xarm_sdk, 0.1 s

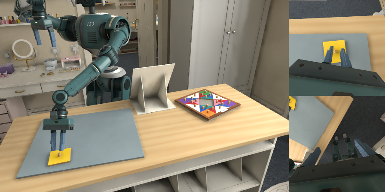R 416 17 405, 0 0 -100, 0 -100 0, 110. L 702 348 60, 49 25 -84, 46 -89 0, 24. Base. Camera 1074 1006 613, -76 -47 -45, -51 86 -4
right.set_servo_cartesian([416.4, 17.3, 404.6, -180.0, 0.0, 0.0])
right.set_gripper_position(850)
left.set_servo_cartesian([702.2, 347.7, 59.6, 179.9, -33.2, 27.4])
left.set_gripper_position(182)
base.move(0.0, 0.0, 0.0)

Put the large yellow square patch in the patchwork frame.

right.set_servo_cartesian([416.0, 17.7, 404.5, -180.0, 0.0, 0.0])
left.set_servo_cartesian([701.9, 349.3, 59.9, 179.9, -33.4, 27.1])
base.move(-0.2, -0.1, 0.0)
